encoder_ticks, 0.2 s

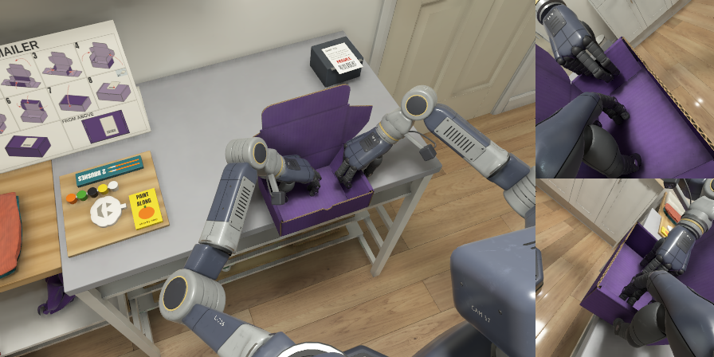R joints 37 65 -65 76 91 -86 -59, 512 -118 845, 1 1 -100, -1 100 1, 26, tips 16 34 123, 24 75 125, 6 75 125, -10 41 63, -21 40 57. L joints 23 64 -65 67 86 -77 -54, 537 32 817, 1 0 -100, -2 100 0, 54, tips 15 -15 124, 24 -83 125, 6 -84 126, -10 -41 66, -21 -40 59. Torso joints 477. Base. Camera 36 272 1715, 53 -17 -83, -34 -94 -2
2469,2787,1304,2910,3080,1074,1382,26,16,34,123,24,75,125,6,75,125,-10,41,63,-21,40,57,2307,2778,1307,2814,3021,1167,1433,54,15,-15,124,24,-83,125,6,-84,126,-10,-41,66,-21,-40,59,477,0,0,2048

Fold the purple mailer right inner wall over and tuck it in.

2469,2787,1305,2902,3081,1071,1379,22,16,34,123,23,71,125,6,74,125,-10,41,64,-21,40,58,2307,2766,1302,2801,3017,1173,1422,54,16,-14,125,24,-83,125,6,-83,126,-10,-40,66,-21,-40,59,476,0,0,2048
